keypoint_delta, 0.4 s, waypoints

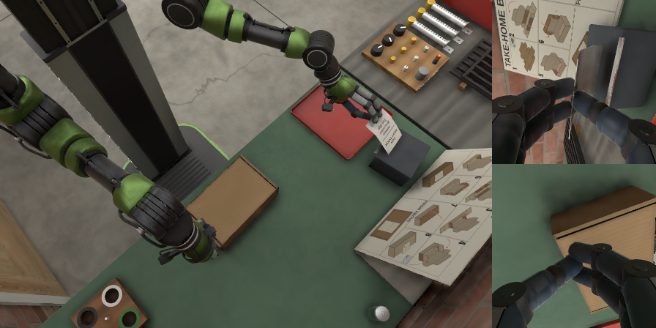R -120 843 158, 11 97 23, -55 -14 83, 0, tips 0 -1 144, 12 4 145, -12 4 146. L 311 844 481, 76 26 -59, -21 97 16, 0, tips 0 6 144, 12 -6 146, -12 -6 146. Base. Camera 989, -4 92 38, 100 4 0

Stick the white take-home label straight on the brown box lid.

R500500500t500499500i500501501m500500501 L481480516500498499499498499t500488494i500511495m500511495 B500500500
